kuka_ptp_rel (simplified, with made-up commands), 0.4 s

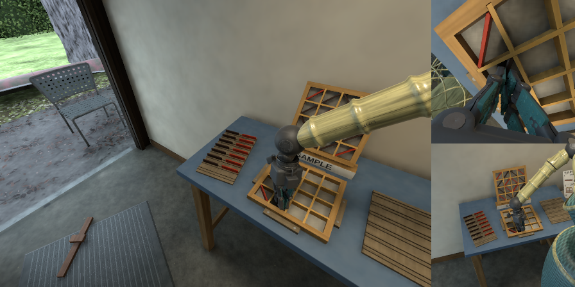R joints 134 30 34 126 120 56 48, 566 -194 38, -20 -4 -98, 26 -97 -1, 5. Torso joints 592. Base. Camera 172 -46 607, 76 13 -64, 14 -99 -4

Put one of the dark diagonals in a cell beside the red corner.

PTP_REL {A1 -0.06, A2 -0.31, A3 -0.03, A4 -0.18, A5 0.19, A6 0.44, A7 -0.01}
GRIP(20.1)
